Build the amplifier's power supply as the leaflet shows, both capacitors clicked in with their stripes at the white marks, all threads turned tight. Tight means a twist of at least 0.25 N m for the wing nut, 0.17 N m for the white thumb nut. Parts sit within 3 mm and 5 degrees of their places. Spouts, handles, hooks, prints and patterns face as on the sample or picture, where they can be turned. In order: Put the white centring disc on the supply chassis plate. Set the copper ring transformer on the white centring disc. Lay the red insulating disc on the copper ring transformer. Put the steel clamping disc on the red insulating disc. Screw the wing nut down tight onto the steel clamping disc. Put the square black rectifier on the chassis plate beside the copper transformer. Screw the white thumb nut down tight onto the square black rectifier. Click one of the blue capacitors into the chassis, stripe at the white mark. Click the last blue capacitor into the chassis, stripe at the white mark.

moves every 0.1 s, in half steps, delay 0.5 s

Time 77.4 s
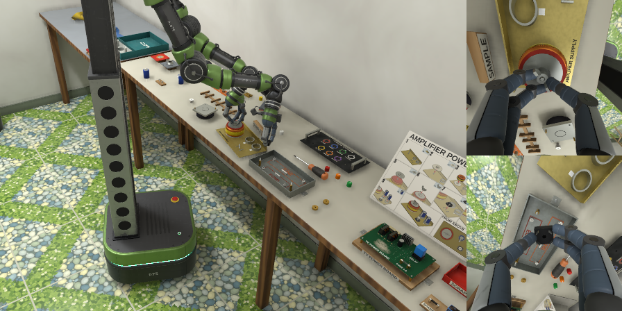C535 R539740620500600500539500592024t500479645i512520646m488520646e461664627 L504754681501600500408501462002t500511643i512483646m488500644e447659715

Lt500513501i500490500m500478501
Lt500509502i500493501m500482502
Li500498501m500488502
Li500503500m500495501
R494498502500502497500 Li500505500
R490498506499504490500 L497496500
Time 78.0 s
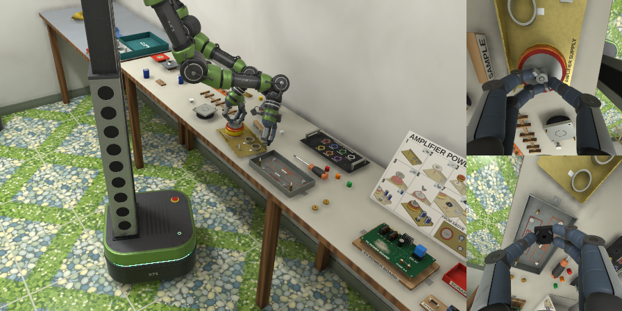C535 R539740620500600500539500592024t500479645i512520646m488520646e461664627 L504754681500600500407500462012t500515643i512478646m488495644e447659715

R477502520501512483500 L497490500500500497500i500502500
R456506544503530479500 L496476501496500490500
R430510569507548478500 L491460508493502482500t500507500i500493500m500493500
R409514590512564477500 L481440524489506478500t500511500i500490500m500490500
R396520603517572480500 L467434550490516477500t500509500m500491500
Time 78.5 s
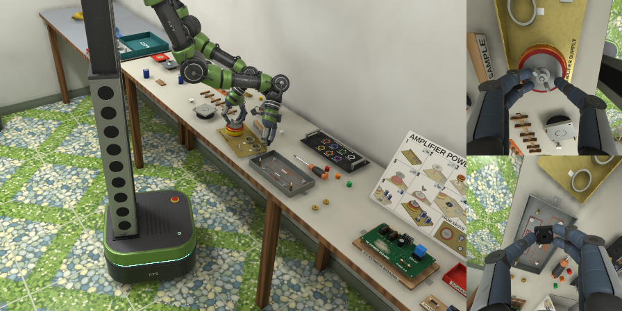C535 R539740620500600500539500592024t500479645i512520646m488520646e461664627 L504754681500600500407500463032t500525645i512474646m488477646e447659715

R393528606521576487500 L449448584495528476500
R404542600518570500500 L433470612500538473500
R425564578510556518500 L423488628506544473500
R451576556502538530500 L420494633510546475500
R475570532496522532500 L421496635515546481500
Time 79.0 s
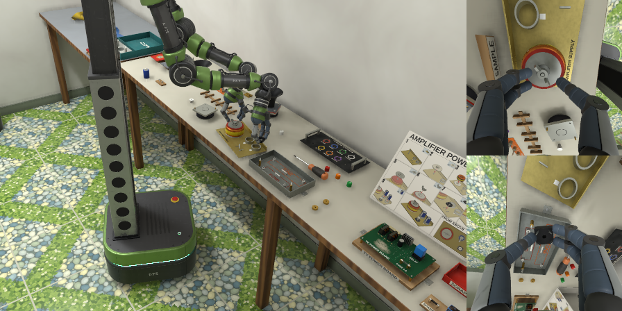C535 R530741629513599501558491581024t500479645i512520646m488520646e449668627 L504748682507600497407506463042t500530645i512471647m488471647e439663718

R491552514497510527500 L421496635521544487500
R495530504497502518500 L421496632526544493500
R497516500498500510500 L420496633527544498500
R497506500500500506500 L419496632530544501500
R497502500 L420496633528544505500
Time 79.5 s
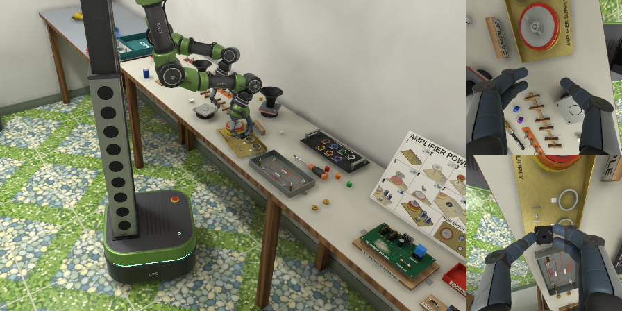C535 R513751647514599503587487548024t500479645i512520646m488520646e441670628 L492742702524597492404522486051t500535645i512466647m488466646e413671729

L421496632527546513500
L424496635524546522500
R500500500 L426496634519546528500
L427496632513546531500
L430498624508544530500
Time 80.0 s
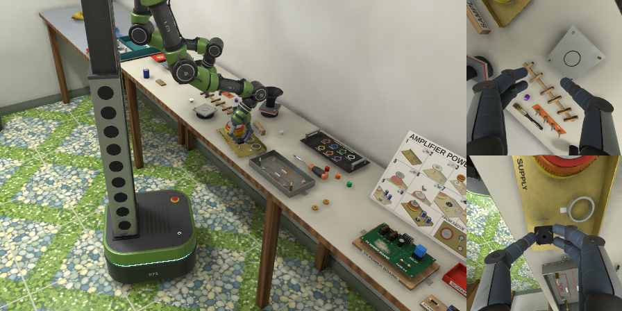C535 R511758648501600500590499544024t500479645i512520646m488520646e451667631 L477741728528596498406527520051t500535645i512466647m488466646e392670732

L439498606502538527500
L455498576496526522500
L473498548495516518500
L488500523495508512500
L495500510
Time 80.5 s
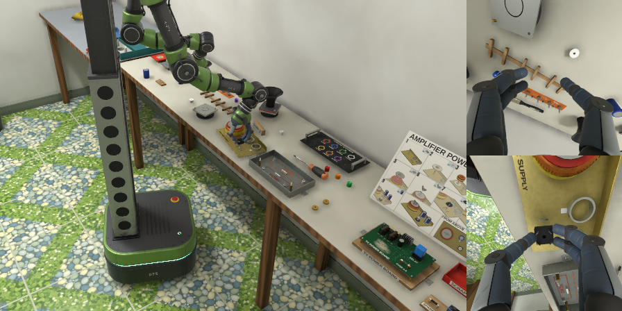C535 R511758649500600501590500544024t500479645i512520646m488520646e452667631 L462740755516599504415511551051t500535645i512466647m488466646e384669727

hold
hold
hold
R497506497
R497512497499500498500
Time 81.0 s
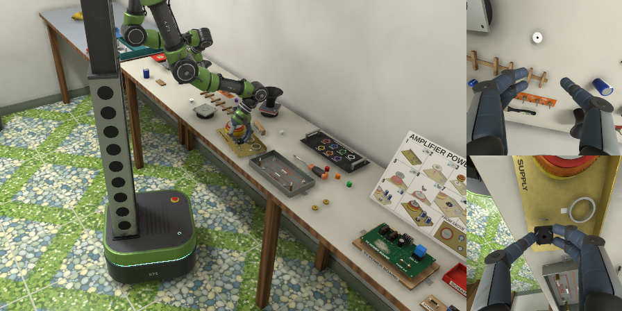C535 R511758649500600501590500544024t500479645i512520646m488520646e452667631 L453740769501600500425501566051t500535645i512466647m488466646e387669724

R497520497
R497522497
R499522498
R499522498
R499522498
R497522500
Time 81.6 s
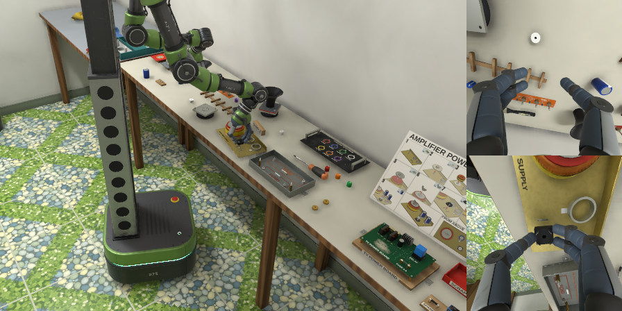C535 R511759648500600500590499544024t500479645i512520646m488520646e452667631 L453740770500600500425500566051t500535645i512466647m488466646e388669724

R497516500
hold
hold
hold
Rt500510497i500492498m500492498
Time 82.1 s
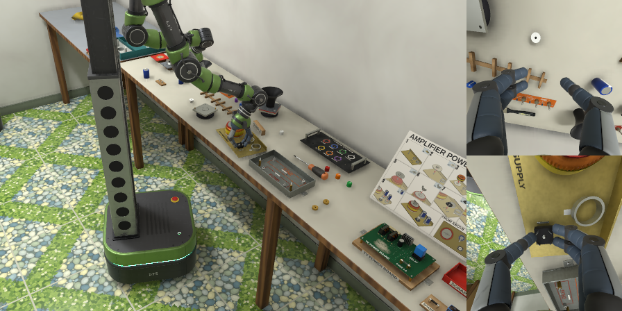C535 R511764648501600500590499544024t500479645i512520646m488520646e455666632 L453740770500600500425500566051t500535645i512466647m488466646e388669724

Rt500503499i500497499m500497499
Rt500499500i500501500m500501500
Rt500498500i500502500m500502500
Rt500497500i500503500m500503500
R499500498t500496500i500503500m500503500
Ri500503500m500503500
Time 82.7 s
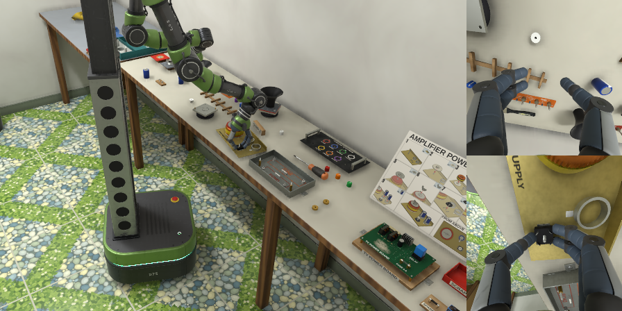C535 R511766648501600500590499544024t500479645i512521646m488521646e456666633 L453740770500600500425500566051t500535645i512466647m488466646e388669724

Rt500497500
R499496498i500502500
R497482500502500490500t500498500i500501500
R496462498506500479500
R494428500509500471500
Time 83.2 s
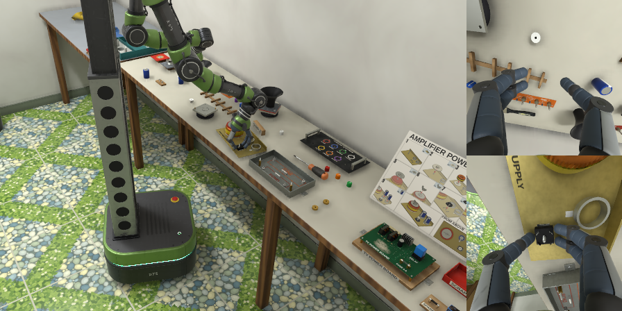C535 R511766648501600500590499544031t500476645i512524646m488524646e456666633 L453740770500600500425500566051t500535645i512466647m488466646e388669724

R489398502511494467500
R475382520508476469500t500503500i500497500m500497500
R459386541505454475500t500499500i500500501m500500501
R443416563500432482500t500500501i500500501m500501500
R434450576497418487500i500501500m500501500
R428476584492410491500
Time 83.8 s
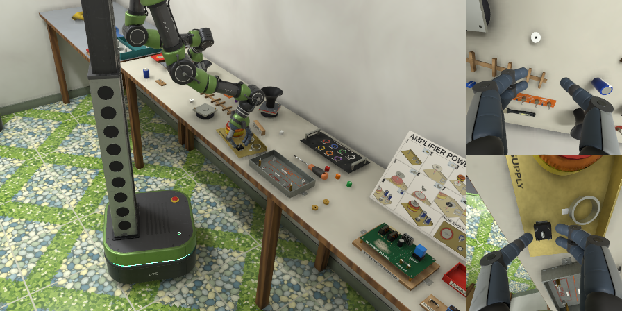C535 R511761648509600502589491544036t500473645i512526646m488526646e447668630 L453740770500600500425500566051t500535645i512466647m488466646e388669724

R426486586488408495500
R428490584485410498500
R432492578485418498500
R445494561487434501500
R460496543490452501500
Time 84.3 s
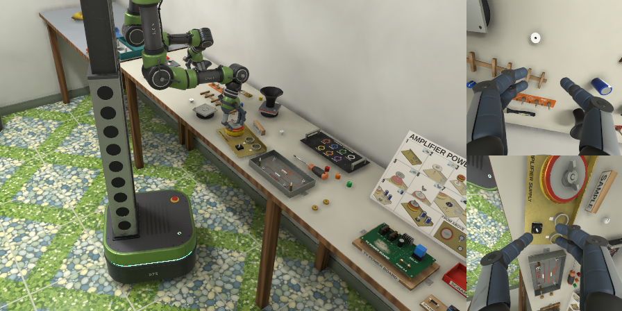C535 R504742656523597511569476568036t500473646i512525647m488526647e427671623 L453740770500600500425500566051t500535645i512466647m488466646e388669724

R477496525
R489498512497486500500
hold
hold
hold
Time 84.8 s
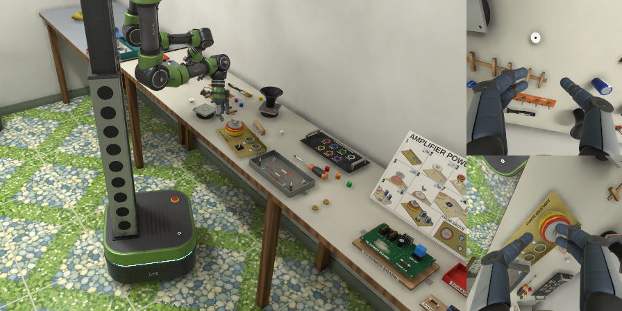C535 R490740673518597514518483597035t500473646i512526647m488525647e424671621 L453740770500600500425500566051t500535645i512466647m488466646e388669724

B500501501
B498506508
B496517522
B492529539
B489540554
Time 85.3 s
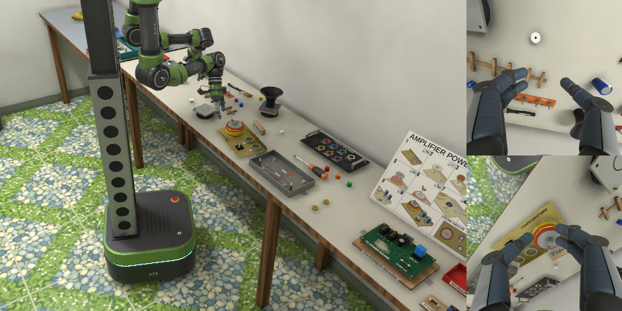C535 R488740676516598513506486599035t500473646i512526647m488525647e425671621 L453740770500600500425500566051t500535645i512466647m488466646e388669724

B486548565
B484553571
B483555574
B484553572
B485548566
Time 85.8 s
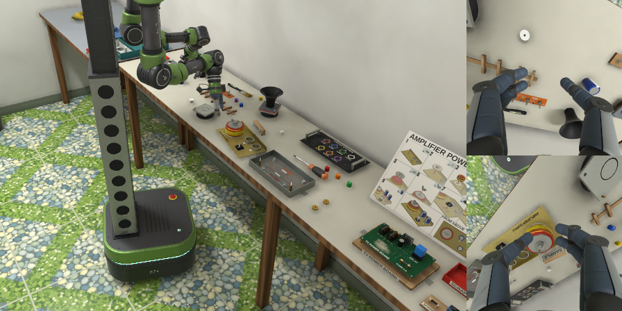C535 R485740685515598515500485599035t500473646i512526647m488525647e425671628 L445739777500600501422499562051t500535645i512466647m488466646e382669729

B487540556
R503500492 B491531544
B495520528
hold
hold
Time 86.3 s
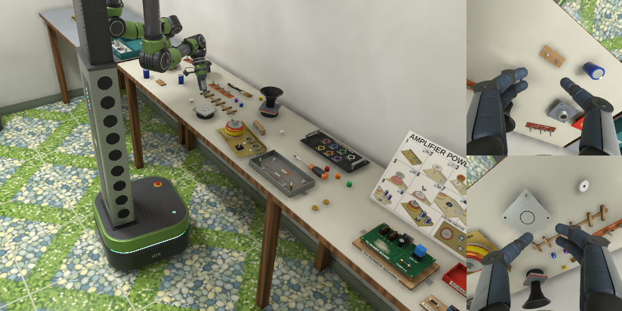C535 R463740733511598517476486596035t500473646i512526647m488525647e420671660 L402740812500600500409500541051t500535645i512466647m488466646e354669747

hold
hold
hold
hold
hold
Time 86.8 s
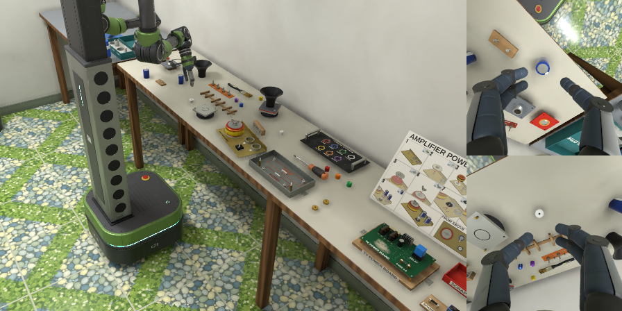C535 R447740754509598518463486592035t500473646i512526647m488525647e414671676 L375740824501600500404501528051t500535645i512466647m488466646e337669754

hold
hold
hold
R502514499494500502500 L502508499
R500532500485500507500 L498520501
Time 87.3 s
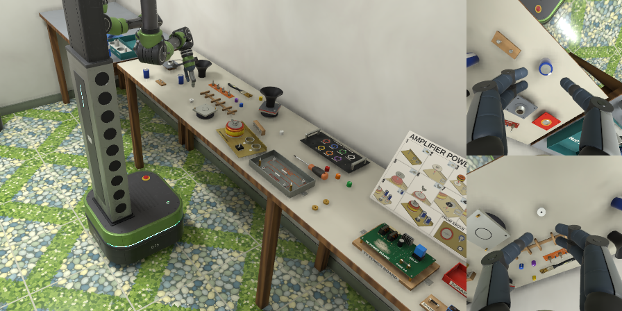C535 R449740753509598519463485592035t500473646i512526647m488525647e415671676 L377740823500600500404500528051t500535645i512466647m488466646e338669754

R501560504475500511500 L498538504
R501578507469502516500 L497548505
R501574507474502512500 L498546504
R500556503484502509500 L500534503
R500536497493500504500 L500522500
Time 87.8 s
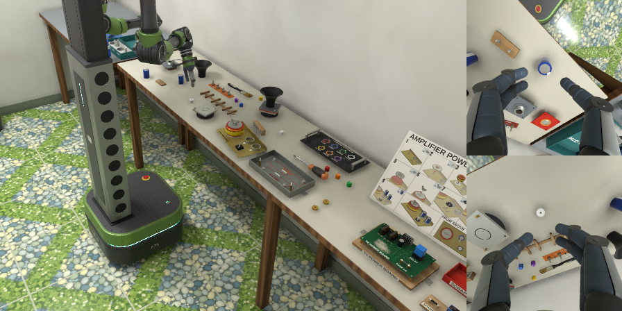C535 R448740753508598518463486592035t500473646i512526647m488525647e415671676 L377740823500600500404500528051t500535645i512466647m488466646e338669754

R499520496 L497512497
R499510496 L497508497
R499504498500500500500
hold
hold
